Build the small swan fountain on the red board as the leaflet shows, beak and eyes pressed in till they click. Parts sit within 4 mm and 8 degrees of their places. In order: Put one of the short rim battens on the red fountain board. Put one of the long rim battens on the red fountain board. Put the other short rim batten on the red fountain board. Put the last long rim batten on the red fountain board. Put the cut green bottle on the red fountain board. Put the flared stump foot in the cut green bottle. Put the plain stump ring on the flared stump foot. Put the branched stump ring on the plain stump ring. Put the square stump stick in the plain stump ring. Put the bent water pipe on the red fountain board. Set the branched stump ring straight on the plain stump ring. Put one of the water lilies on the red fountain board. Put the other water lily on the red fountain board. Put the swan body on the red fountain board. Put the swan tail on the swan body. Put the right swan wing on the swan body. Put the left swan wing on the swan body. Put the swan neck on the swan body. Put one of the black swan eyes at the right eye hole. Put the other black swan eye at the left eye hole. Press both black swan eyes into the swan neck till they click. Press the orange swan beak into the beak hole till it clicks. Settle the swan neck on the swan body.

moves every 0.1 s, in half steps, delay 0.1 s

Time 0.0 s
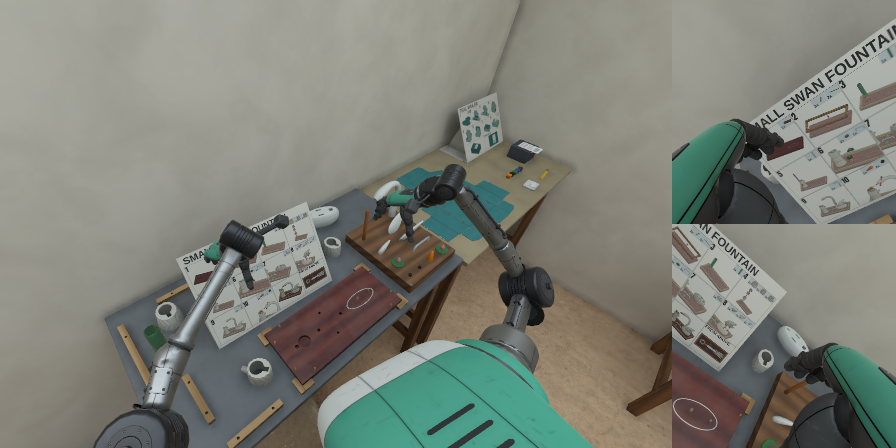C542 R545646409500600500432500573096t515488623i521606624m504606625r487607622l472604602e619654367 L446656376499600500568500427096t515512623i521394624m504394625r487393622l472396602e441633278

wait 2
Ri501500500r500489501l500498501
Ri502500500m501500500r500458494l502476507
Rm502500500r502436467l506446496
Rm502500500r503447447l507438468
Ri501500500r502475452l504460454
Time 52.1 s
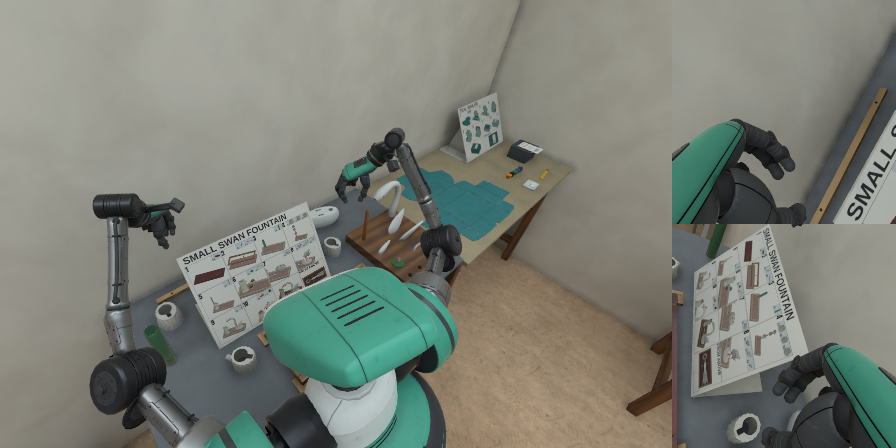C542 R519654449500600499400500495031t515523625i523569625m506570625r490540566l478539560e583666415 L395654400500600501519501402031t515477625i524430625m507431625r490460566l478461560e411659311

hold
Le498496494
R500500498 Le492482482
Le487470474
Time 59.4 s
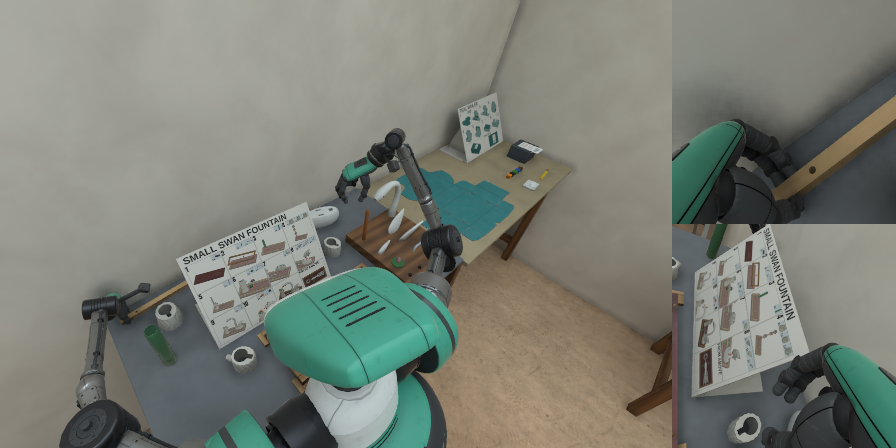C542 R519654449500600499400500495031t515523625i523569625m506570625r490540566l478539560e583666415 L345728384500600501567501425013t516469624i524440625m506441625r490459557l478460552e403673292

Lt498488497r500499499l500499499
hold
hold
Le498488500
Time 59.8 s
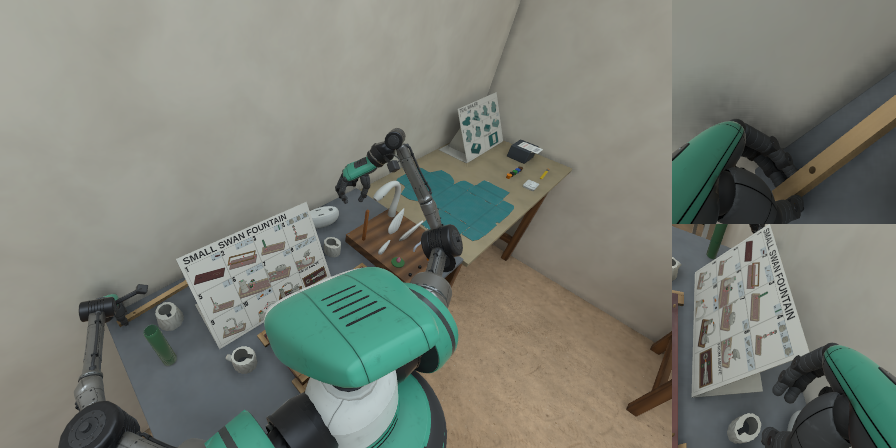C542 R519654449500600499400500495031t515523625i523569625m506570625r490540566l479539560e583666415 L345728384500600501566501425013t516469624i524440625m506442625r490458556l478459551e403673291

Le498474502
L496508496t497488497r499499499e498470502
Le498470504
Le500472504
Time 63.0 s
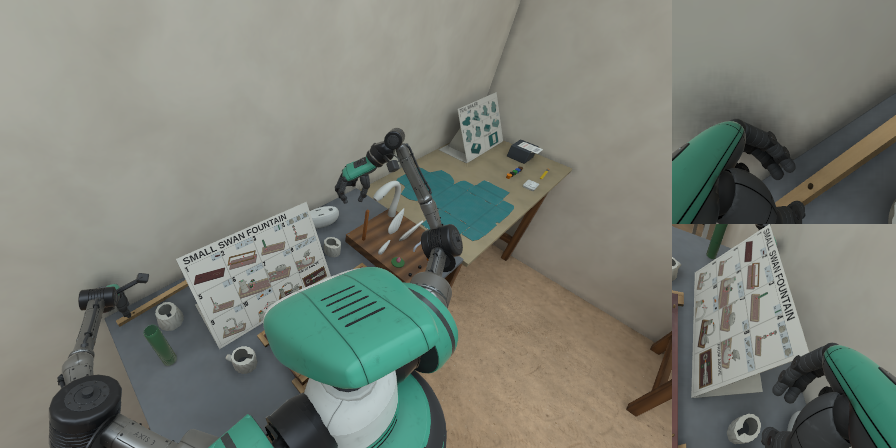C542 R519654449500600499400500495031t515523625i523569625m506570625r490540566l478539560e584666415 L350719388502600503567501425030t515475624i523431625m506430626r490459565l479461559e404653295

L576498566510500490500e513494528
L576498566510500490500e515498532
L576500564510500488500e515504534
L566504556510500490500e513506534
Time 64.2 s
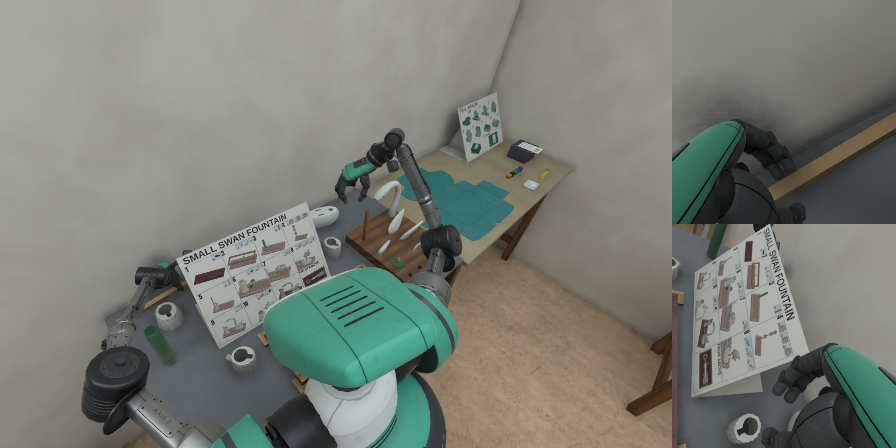C542 R519654449501600499400500495031t515523625i523569625m506570625r490540566l478539560e583666415 L379721413516597515567500426030t515476624i523431625m506430626r490459566l479461559e409654307

L451494455500494506500
L438492444500494508500
L434492440500494510500e485486458
L432492440498494510500e487492458
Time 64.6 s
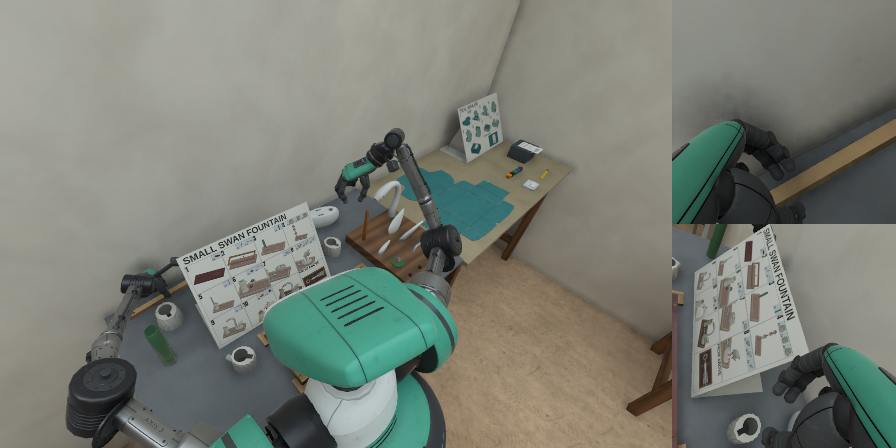C542 R519654449500600499400500495031t515523625i523569625m506570625r490540566l479539560e583666415 L368721404511598516569504428029t515475624i523431625m506431626r490459566l479461559e406653300

L443498450498494508500e487510462
L457508461500496506500
L475508479500498504500
L492504492
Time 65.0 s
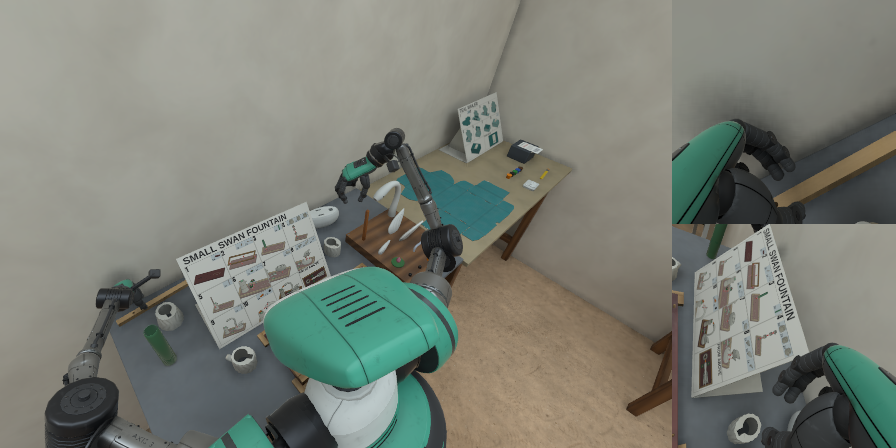C542 R519654449500600499400500495031t515523625i523569625m506570625r490540566l479539560e584666415 L356720393505599516572508431029t515475624i523431625m506431626r490459566l479461559e403653292

hold
hold
L502512506
L506528510
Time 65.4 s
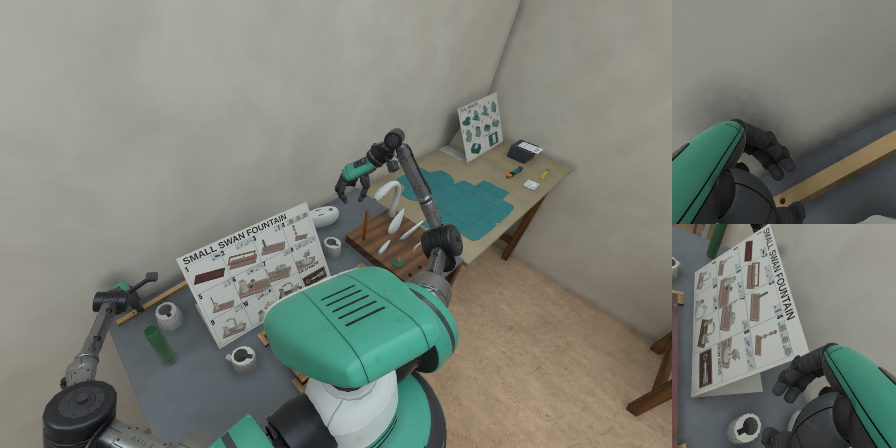C542 R519654449501600499400500495031t515523625i523569625m506570625r490540566l479539560e584666415 L355721392504599516572508431029t515475624i523431625m506431626r490459566l479461559e403654292

L506534510
L504530508
L502520504
L500506500
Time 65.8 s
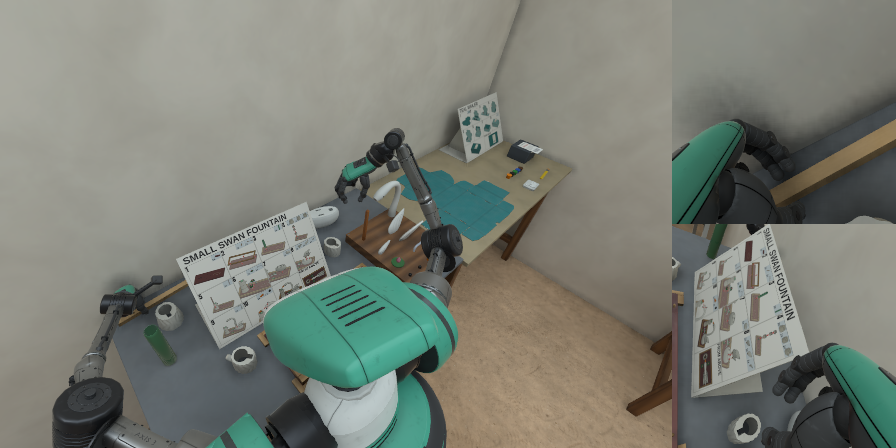C542 R519654449501600499400501495031t515523625i523569625m506570625r490540566l479539560e584666415 L356727394504599516572508431029t515475624i523431625m506431626r490459566l479461559e403657295

hold
hold
Lt500498500i500502500m500503500
Lt500495500i500504500m500506500
hold
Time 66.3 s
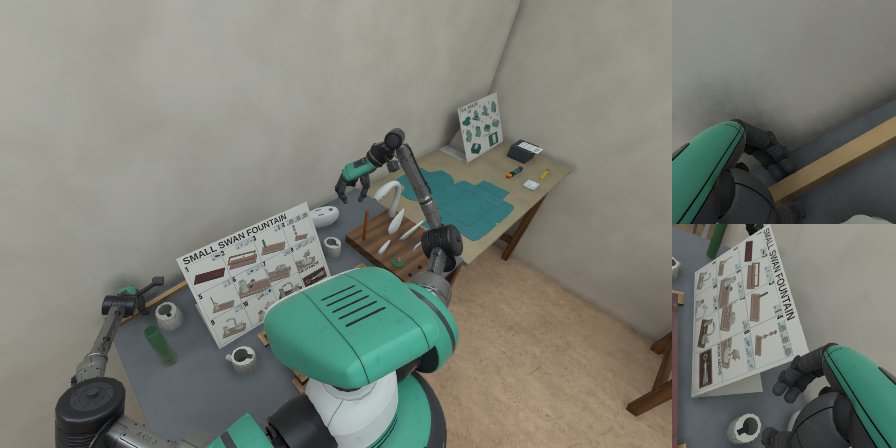C542 R519654449500600499400500495031t515523625i523569625m506570625r490540566l479539560e584666415 L356728394504599516572508431028t515475624i523431625m506432626r490459566l479461559e403657295

Lt500495500i500504500m500506500
Lt500496500i500504500m500506499
Lt500496500i500504500m500506499
Lt500495500i500504500m500501500
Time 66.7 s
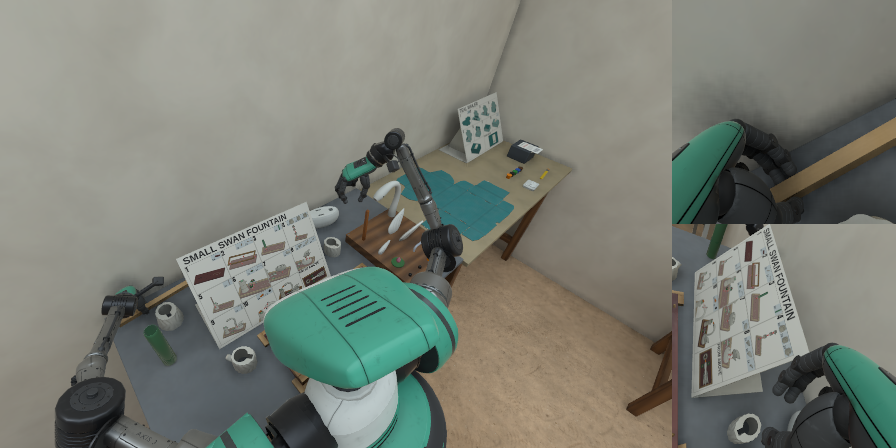C542 R519654449501600499400500495031t515523625i523569625m506570625r490540566l479539560e584666415 L356728394504599516572508431018t515470625i523436625m506439626r490459566l479461559e403657295

Lt499500500i500504500
Li500504500
Lt500494499i500501500m500503499
Lt501486496i499504498m500507497r500500498l500500498
Lt502478493i499507497m500509496r500500497l501500497
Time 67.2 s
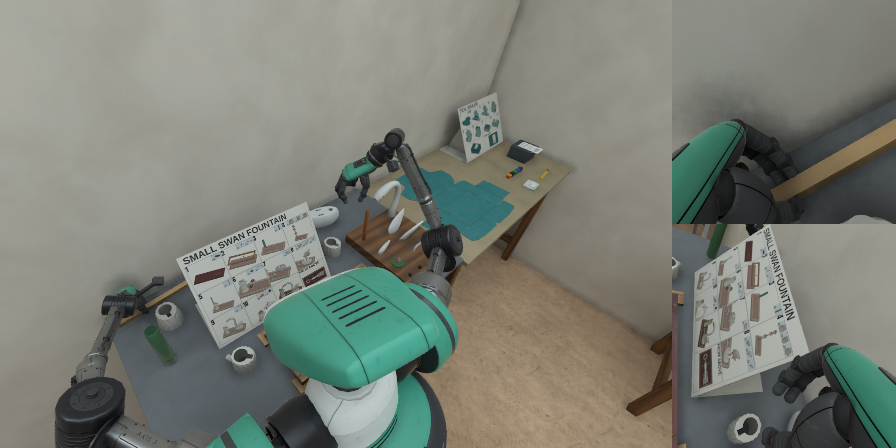C542 R519654449501600499400500495031t515523625i523569625m506570625r490540566l479539560e584666415 L356728394504599516572508431016t515471625i524440626m506440626r490459566l479461559e403657295

L498502498t502478492i498509496m500510495
L488500486500502500500r500500497l501499497
L479500473500504500500m499511495r500500497
L473500467500506500500l500500498
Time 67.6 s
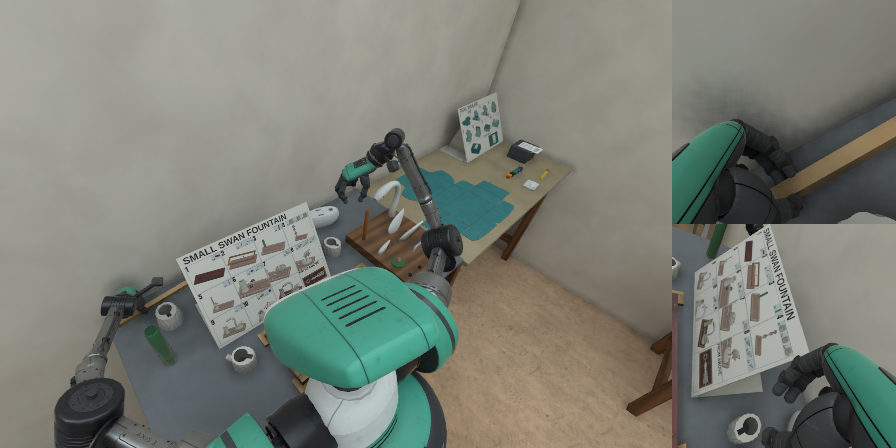C542 R519655449500600499400500495031t515523625i523569625m506570625r490540566l478539560e584666415 L355728393504599515571508430012t516467624i523439625m507440625r490460563l479461556e403658294

L475500465500508500500t501480493r500500497l500500498
L475500465500506500500
L477500469500506500500i499510497r500499497l500499498
L485500480
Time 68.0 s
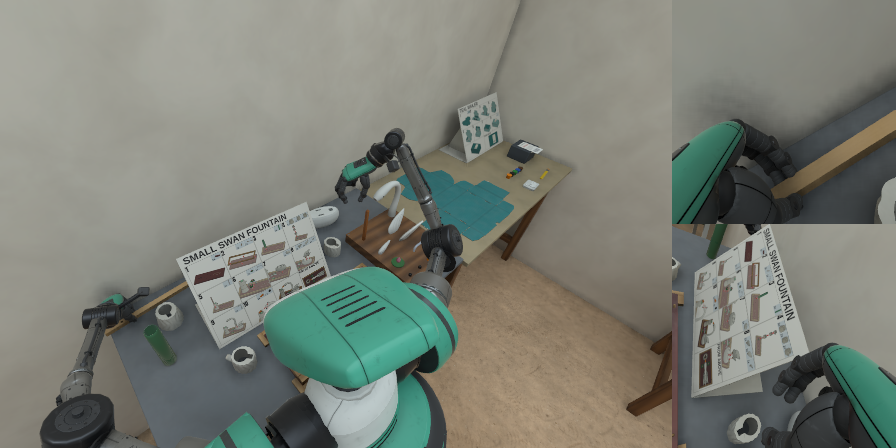C542 R519654449500600499400500495031t515523625i523569625m506570625r490540566l479539560e584666415 L349728385505599515568508427012t516467624i523439625m506440625r490460560l479460554e401660288

hold
Lr500499498l500499498
hold
hold
Lr499499499
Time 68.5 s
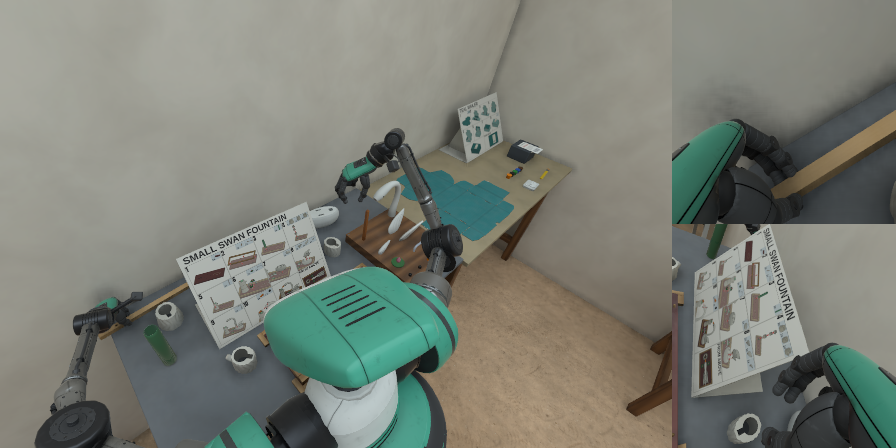C542 R519654449501600499400500495031t515523625i523569625m506570625r490540566l478539560e584666415 L348728383505599515567508426012t516467624i523439625m506440625r490458556l478458551e401661286

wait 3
Lt500490497i499505499m500505498
Lt500499500i500501500m500501500
Lt500501500i500499500m500499500
Lt500501500i500498500m500498500
Lt500502500i500498500m500498500
Lt500503500i500497500m500497500
Lt499508500i500493500m500492500r500501504l500501503
Lt499509500
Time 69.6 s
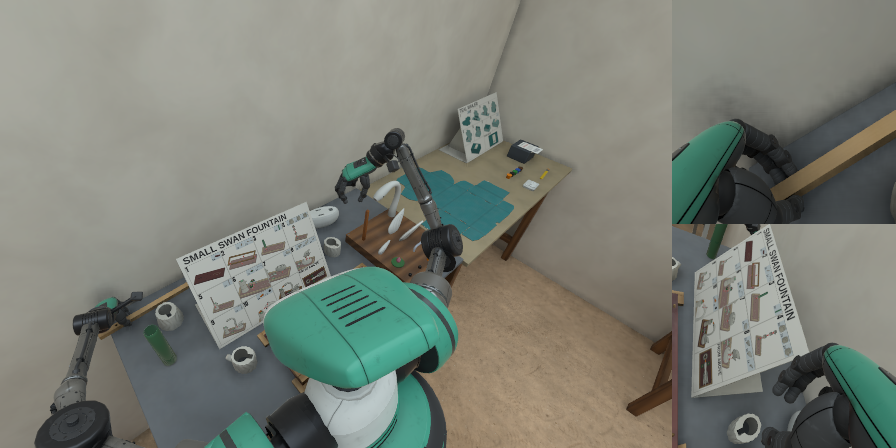C542 R519654449501600499400500495031t515523625i523569625m506570625r490540566l478539560e584666415 L347728383505599515567508426019t516470624i523436625m507437626r490457556l478458551e401661286

Lt499509500i500496500r501503504l501502506
Lt499508500r500501505l500501504
Lt499506500r500500504l500500503
Lr500500504l500500502
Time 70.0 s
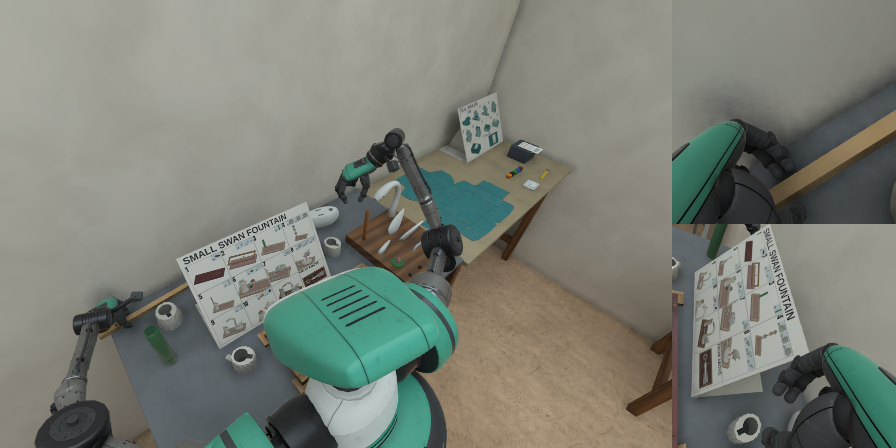C542 R519654449501600499400500495031t515523625i523569625m506570625r490540566l478539560e584666415 L347728383505599515567508426032t515478624i523430625m507430626r490460562l478460557e401661286

hold
Lt499502501r500500502
Lt499501501l501500501
Lr500500501
L498488498t499500501
L496464494l500501501e500478490
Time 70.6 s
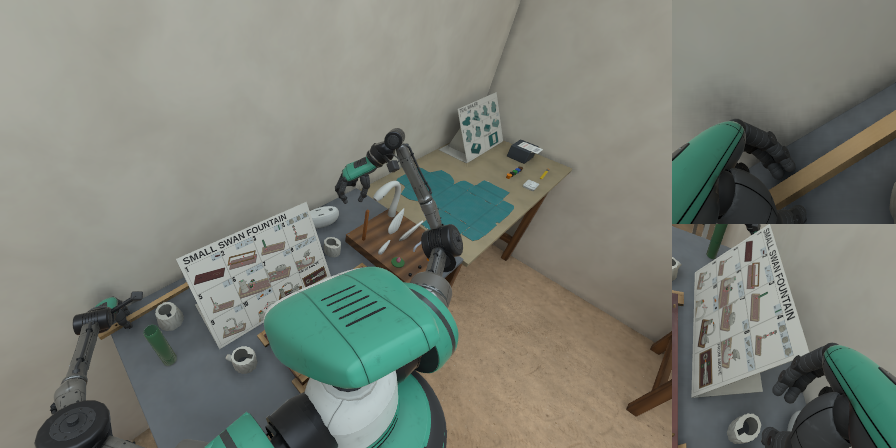C542 R519654449500600499400500495031t515523625i523569625m506570625r490540566l479539560e584666415 L348728383505599515567508426033t515479625i523430625m507430626r490460566l479460559e401661286

L506448504500500500500t500498500e500468496
L529452523496498502500t501497499
L549466547492496504500
L564480566488496504500
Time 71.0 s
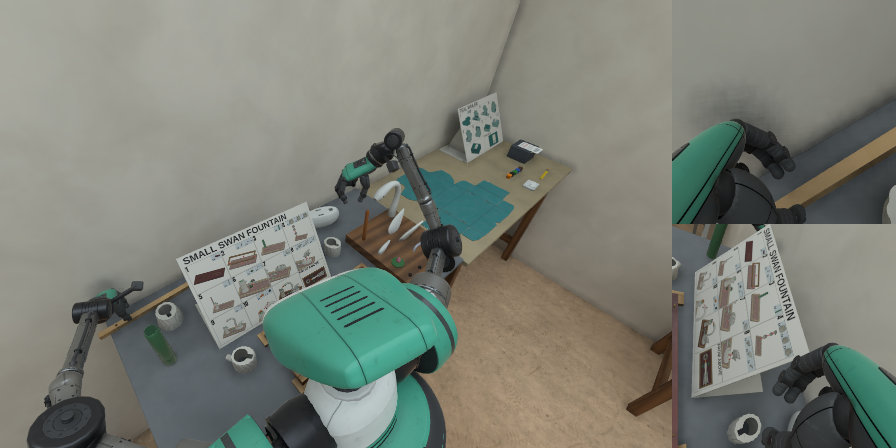C542 R519654449501600499400501495031t515523625i523569625m506570625r490540566l479539560e583666415 L351719386504599513567507427032t515477625i523430625m507430626r490460566l479461560e401655286

L572492576486496504500
L572494578488494504500e532480581
L562502566490494504500e534486573
L545516547492498504500
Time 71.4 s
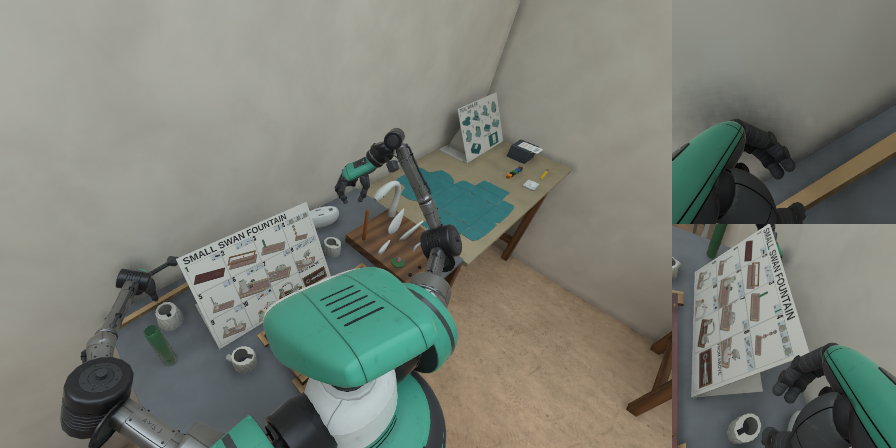C542 R519655449501600499400501495031t515523625i523569625m506570625r490540566l479539560e583666415 L366717402501600504570503429031t515476624i523430625m507430626r490460566l479461560e406650300

L527522525496498502500
hold
hold
hold
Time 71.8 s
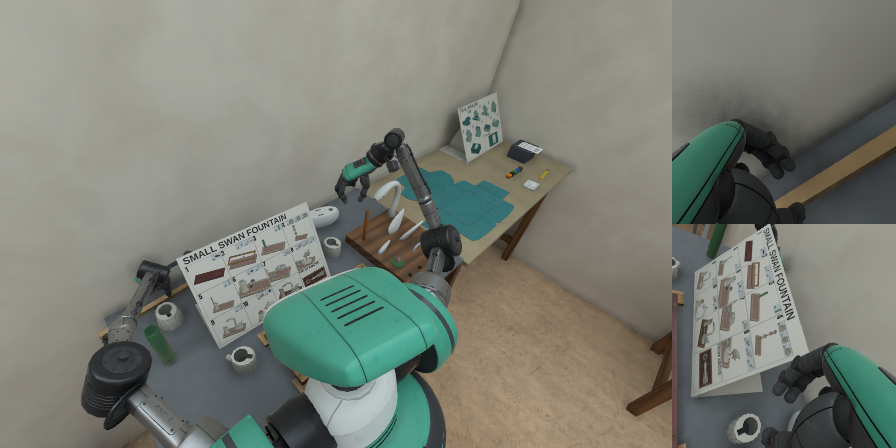C542 R519654449501600499400501495031t515523625i523569625m506570625r490540566l478539560e583666415 L371720406499600501571501430031t515476624i523430625m507430626r490460566l479461560e410651308

hold
hold
L500518502m500501500
L500534502t500496500i500503500m500503499r500500499l500500499
L502540502498502500500t500499500i500501500m500501500r499500500l501500500
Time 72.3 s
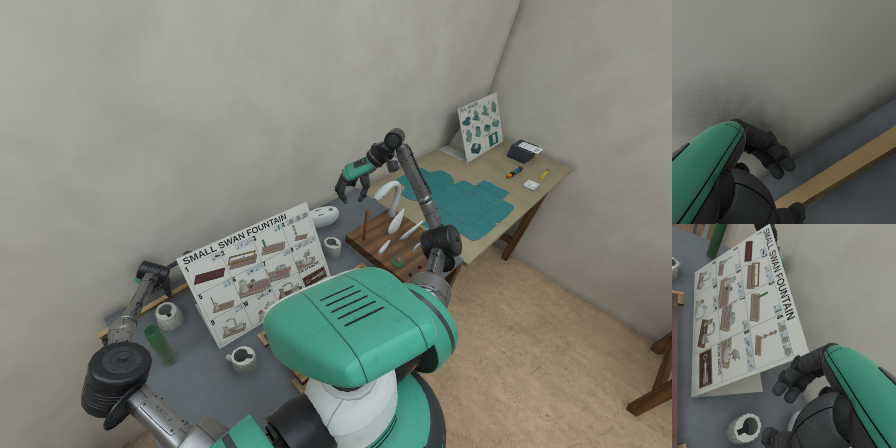C542 R519654449500600499400500495031t515523625i523569625m506570625r490540566l478539560e583666415 L370721406499600502571502430031t515476624i523430625m507430626r490460566l479461560e410652309

L500534500r500500501
L500522500500500500500r500500501l500500501
hold
hold
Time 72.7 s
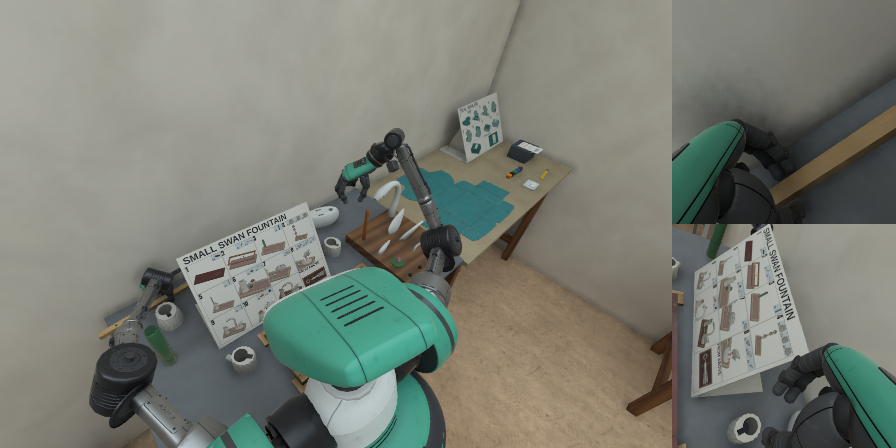C542 R519654449501600499400501495031t515523625i523569625m506570625r490540566l479539560e583666415 L370729407499600501571501429028t515475624i523431625m507431626r490460566l479461560e410656310

hold
Lt500498500i500503500m500504500
Lt500496500i500505500m500506500
Li500505500
Lt500496500i500506500m500506500
